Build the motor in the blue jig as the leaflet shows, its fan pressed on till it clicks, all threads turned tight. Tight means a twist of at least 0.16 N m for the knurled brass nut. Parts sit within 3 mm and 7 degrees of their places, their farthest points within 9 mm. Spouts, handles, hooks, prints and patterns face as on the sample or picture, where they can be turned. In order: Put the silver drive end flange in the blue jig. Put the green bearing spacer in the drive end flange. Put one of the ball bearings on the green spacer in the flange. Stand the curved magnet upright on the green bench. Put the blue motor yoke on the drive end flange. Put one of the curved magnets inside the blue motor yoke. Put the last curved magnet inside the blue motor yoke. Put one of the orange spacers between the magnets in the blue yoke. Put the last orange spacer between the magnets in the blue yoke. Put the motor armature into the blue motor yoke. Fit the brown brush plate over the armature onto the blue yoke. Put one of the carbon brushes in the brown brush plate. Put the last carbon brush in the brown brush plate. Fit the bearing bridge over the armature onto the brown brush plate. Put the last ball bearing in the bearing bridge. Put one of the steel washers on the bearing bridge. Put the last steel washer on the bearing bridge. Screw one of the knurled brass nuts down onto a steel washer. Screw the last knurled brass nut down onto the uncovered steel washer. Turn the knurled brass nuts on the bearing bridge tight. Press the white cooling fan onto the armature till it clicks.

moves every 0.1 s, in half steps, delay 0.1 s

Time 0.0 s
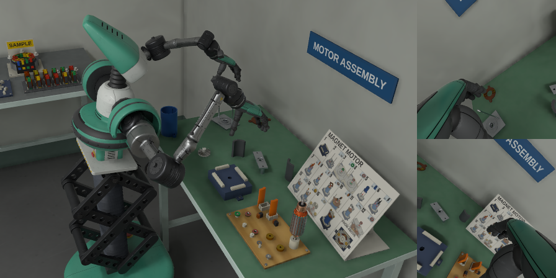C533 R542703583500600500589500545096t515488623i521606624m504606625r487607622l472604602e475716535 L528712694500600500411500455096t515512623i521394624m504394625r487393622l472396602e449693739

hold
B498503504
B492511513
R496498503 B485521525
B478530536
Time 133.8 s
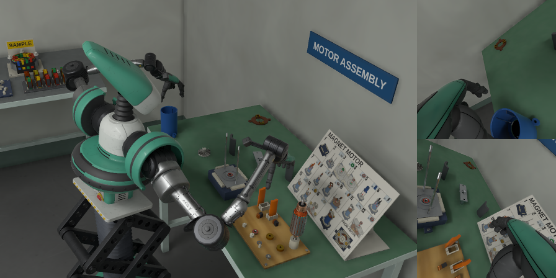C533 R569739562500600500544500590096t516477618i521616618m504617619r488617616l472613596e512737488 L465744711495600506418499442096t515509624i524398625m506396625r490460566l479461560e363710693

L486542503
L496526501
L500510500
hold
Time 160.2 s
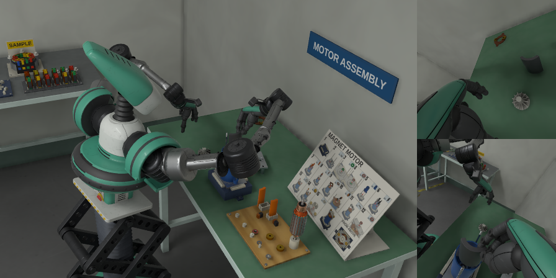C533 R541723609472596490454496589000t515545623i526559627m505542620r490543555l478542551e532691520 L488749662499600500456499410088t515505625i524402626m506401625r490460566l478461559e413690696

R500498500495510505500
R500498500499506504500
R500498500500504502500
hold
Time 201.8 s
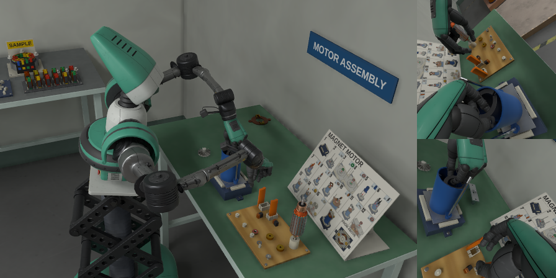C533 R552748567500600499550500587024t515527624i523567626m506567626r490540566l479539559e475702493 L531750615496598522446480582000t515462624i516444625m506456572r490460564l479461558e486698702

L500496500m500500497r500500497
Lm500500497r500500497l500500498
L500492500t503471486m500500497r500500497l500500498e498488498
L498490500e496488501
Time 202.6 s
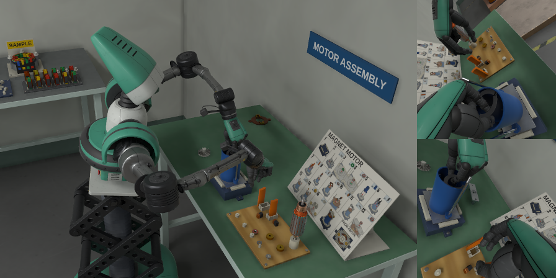C533 R552748567500600499550501587024t515527624i523567626m506567626r490540566l479539559e475703493 L531749615496598522446480582000t515462624i516443625m507456565r491459557l479459552e485697702

L498482498500506500500
L497478496500508500500e500504500
L495478493500508500500t504472487r500498499e514548499
L498484498500506502500e524586495
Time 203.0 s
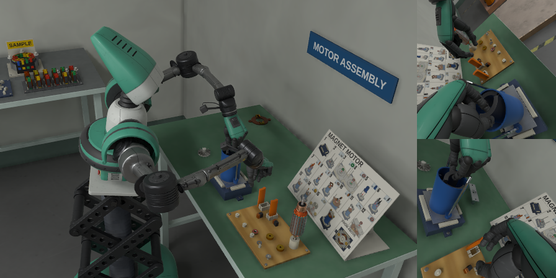C533 R552748567500600499550500587024t515527624i523567626m506567626r490540566l479539559e475702493 L531745615497598522449480584000t514461624i516443625m507455563r490459557l478458551e485697702

L501492504500502502500e514558497
Le500508502
Le494480503
L498494502500498500500e493472503
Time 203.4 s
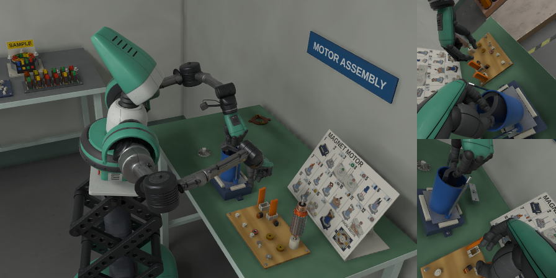C533 R552748567500600499550501587024t515527624i523567626m506567626r490540566l479539559e475703492 L531744615497598521452480585000t515462624i516443625m507455563r490457556l478458551e488707701

L499492504e491478508
Le495488505
hold
L498496500
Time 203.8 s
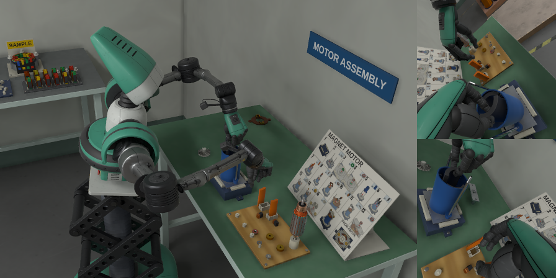C533 R552748567500600499550501587024t515527624i523567626m506567626r490540566l479539559e475703493 L531743615497598521451480585000t515462624i516443625m507455563r490457556l478458551e487703702

hold
hold
hold
hold
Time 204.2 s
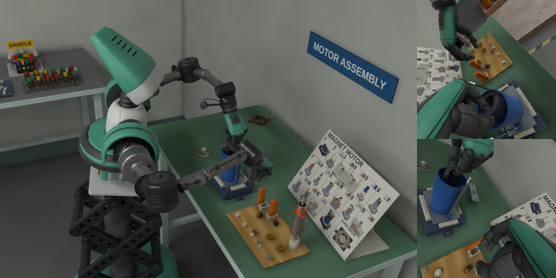C533 R552748567500600499550500587024t515527624i523567626m506567626r490540566l479539559e475703493 L531743615497598521451480585000t515462624i516443625m507455563r490457556l478458551e487703702

hold
L500494500
L500490498500498500500
L499484496500496498500
L499478496500496498500
L499476496500496500500
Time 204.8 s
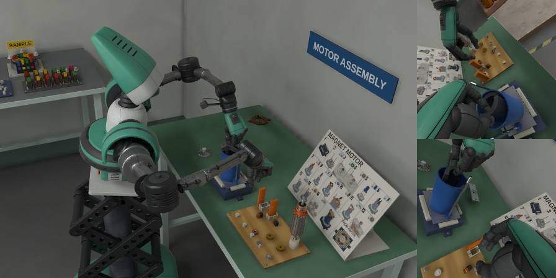C533 R552748567500600499550501587024t515527624i523567626m506567626r490540566l479539559e475703493 L531742615497598521450480584000t515462624i516443625m507455563r490457556l478458551e487702702

L499476496500496500500
L499472494500496500500
L499470494500496500500
L499470494500496498500
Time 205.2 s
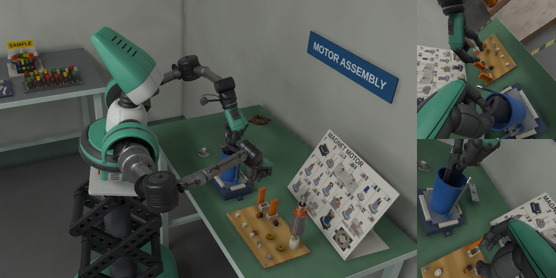C533 R552748567500600499550501587024t515527624i523567626m506567626r490540566l479539559e475703493 L531737614496598521447480583000t514462624i516443625m507455563r490457556l478458551e487700700

L499470496
L499470496500496500500
L499468496500496500500
L499468496502494498500
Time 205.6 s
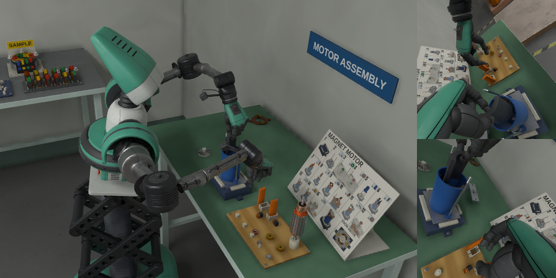C533 R552748567500600499550501587024t515527624i523567626m506567626r490540566l479539559e475703493 L531731613496598521445481581000t514462624i516443625m507455563r490457556l478458551e487697699

L500468498502492498500
L500470498500492498500
L500474498500492500500e493480497
L500480498500494500500
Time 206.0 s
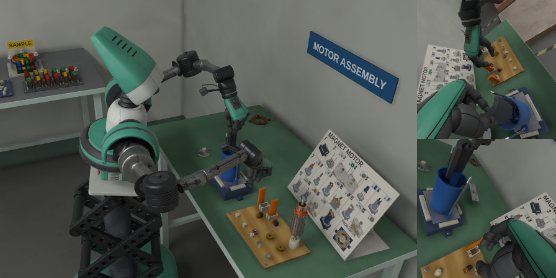C533 R552748567500600499550501587024t515527624i523567626m506567626r490540566l479539559e475703493 L531724613497598521441481578000t514462624i516443625m507455563r490457556l478458551e487693697

L500486498500496500500
L500492500
hold
hold
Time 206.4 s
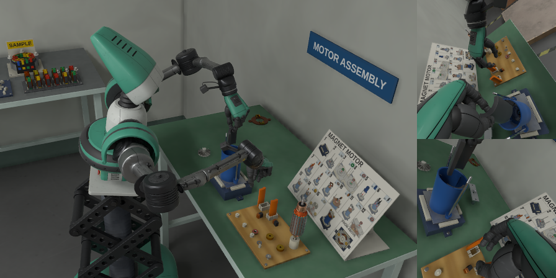C533 R552748567500600499550500587024t515527624i523567626m506567626r490540566l479539559e475702493 L531722612496598521438481576000t514462624i516443625m507455563r490457556l478458551e486691696

hold
L498488500
L498476500t505473487i506530484
L501464504
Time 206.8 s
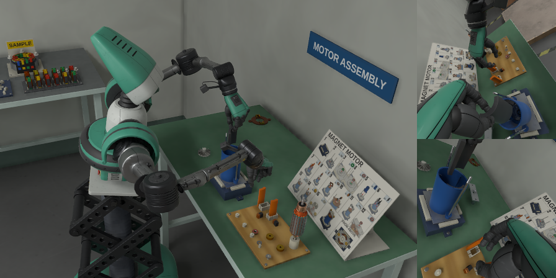C533 R552748567500600499550501587024t515527624i523567626m506567626r490540566l479539559e475703493 L531721612496598521438481576000t514462624i516443625m507455563r490457556l478458551e486691696

L506458509498498498500
L512464518498496498500
L518478531498494498500
L525506546496490499500
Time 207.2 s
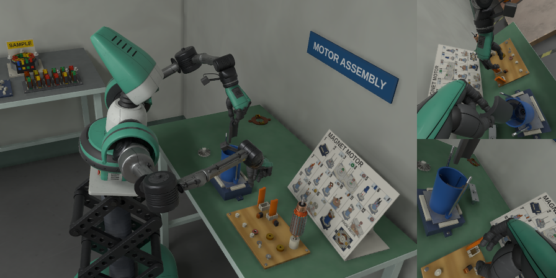C533 R552748567500600499550500587024t515527624i523567626m506567626r490540566l479539559e475702493 L533714614496598520437482575000t515461624i516443625m507455563r490457556l478458551e485688696

L531532555494488499500
L534546561494488499500
L534548561494488499500
L528550560494488499500
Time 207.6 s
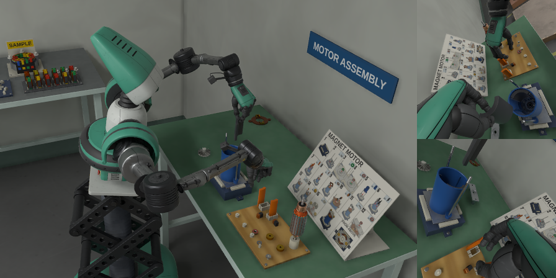C533 R552748567500600499550500587024t515527624i523567626m506567626r490540566l479539559e475703493 L539719625495599516431486571000t515461624i516443625m507455563r490457556l478458551e483693704

L522552559494488499500
L515554558494488499500
L510554559493488497500
L499556559493488497500
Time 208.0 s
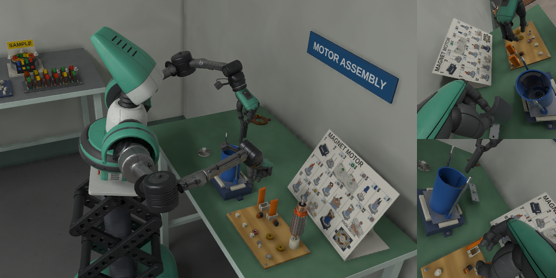C533 R552748567500600499550500587024t515527624i523567626m506567626r490540566l479539559e475703492 L545731638495599510425489565000t515461624i516443625m507455563r490457556l478458551e479701713

L491558557494488499500e454524548
L480558555494488499500t506473488e452522544
L473556552494488499500
L467556549494488499500
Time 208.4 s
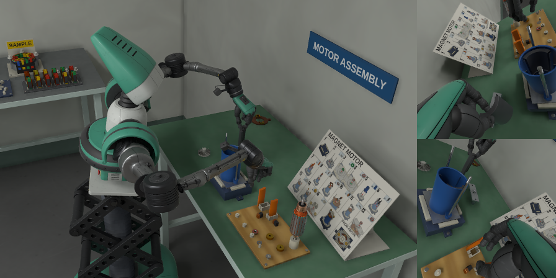C533 R552748567500600499550500587024t515527624i523567626m506567626r490540566l479539559e475702492 L544743650495600505419493558000t515461624i516443625m507455563r490457556l478458551e470707723

L466558547494488499500
L471558538496490499500
L477558529496492501500
L483554520
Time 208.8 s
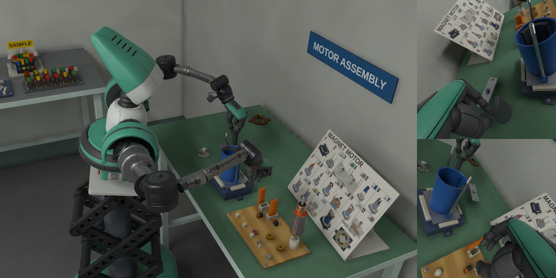C533 R552748567500600499550500587024t515527624i523567626m506567626r490540566l479539559e475702493 L537756660496600500414496551000t515462624i516443625m507455563r490457556l478458551e458714731

L490550512498498500500
L495538505
L498524502500498500500
L500510500
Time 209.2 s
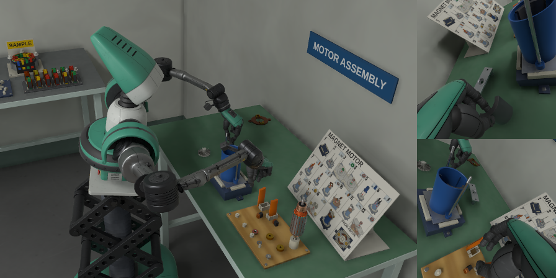C533 R552748567500600499550501587024t515527624i523567626m506567626r490540566l479539559e475702493 L535767663495600499413497549000t515462624i516443625m507455563r490457556l478458551e454718733

hold
hold
hold
L500498500
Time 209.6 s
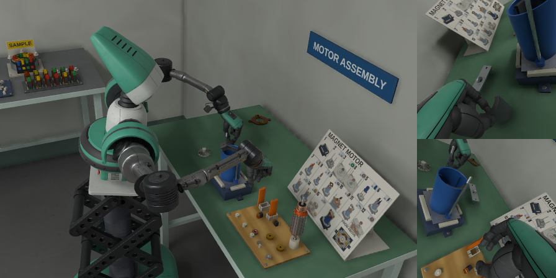C533 R552748567500600499550501587024t515527624i523567626m506567626r490540566l479539559e475702493 L535769663495600499413497549000t515462624i516443625m507455563r490457556l478458551e454718733

L498502502498500498500
L498504502
L498506502498500498500
L498504502496500499500
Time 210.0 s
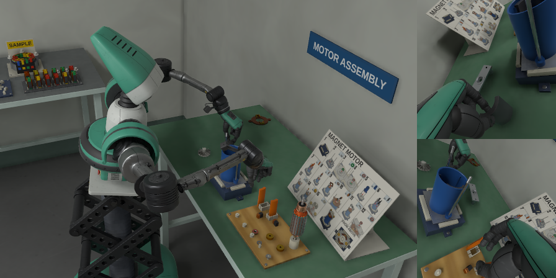C533 R552748567500600499550501587024t515527624i523567626m506567626r490540566l479539559e475702493 L535770663496600498413498549000t515462624i516443625m507455563r490457556l478458551e453719734

L498504502
hold
hold
hold
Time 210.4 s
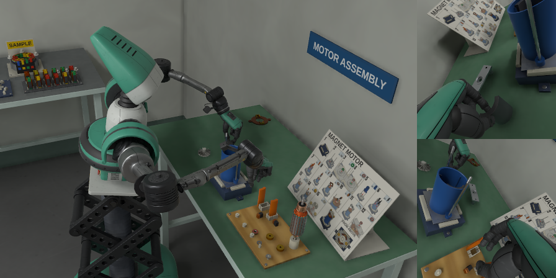C533 R552748567500600499550500587024t515527624i523567626m506567626r490540566l479539559e475702493 L534771663497600496413499549000t515462624i516443625m507455563r490457556l478458551e452719734

Lt503486495i503516493
Lt499500500i500501500
Lt500501500i499499500
Lt500501500i499499500
